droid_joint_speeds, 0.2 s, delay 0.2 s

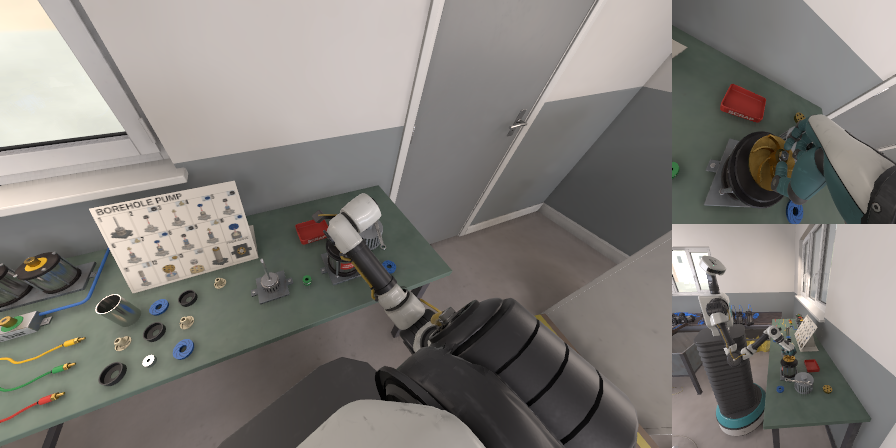R joints 7 22 119 2 -93 36, 440 -360 170, 1 1 -100, 86 -51 1, 10, tips 17 29 106, 18 65 108, 6 43 73, -10 41 65, -21 39 59. Torso joints 412. Base. Head -35 45. Camera 60 -51 716, 57 -40 -71, -57 -82 0

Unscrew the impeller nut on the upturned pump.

[-0.29, 0.44, 0.35, 0.88, 0.33, -0.54, 0.98, 0.000, 0.000, 0.000, 0.005, -0.011, 0.001, 0.000, 0.000, 0.000, 0.000, 0.000, 0.000, 0.000, 0.000, 0.000, 0.000, 0.000, 0.000, 0.00, 0.00, 0.00]
